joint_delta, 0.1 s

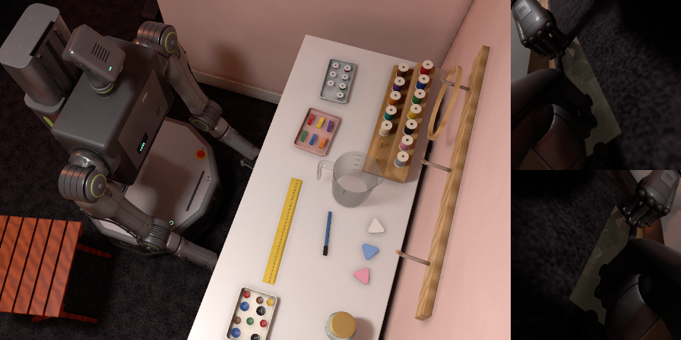R joints 13 0 38 51 -48 -125, 453 -132 -3, 21 -1 -98, 0 100 -1, 2, tips 22 26 128, 23 39 94, 7 52 89, -12 48 79, -25 46 71. L joints 12 -1 39 50 -48 -124, 451 124 -2, 21 1 -98, 0 100 1, 3, tips 20 -24 129, 24 -39 94, 7 -52 88, -12 -48 79, -26 -46 71. Torso joints 341. Camera 793 -599 2208, -17 36 -92, 94 34 -5

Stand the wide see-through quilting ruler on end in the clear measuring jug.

R495498514498492504499t498502500i500500500m500500500r500501500l500500500 L495496511501494503497t500496499i500500501m500500501r500500501l500500499
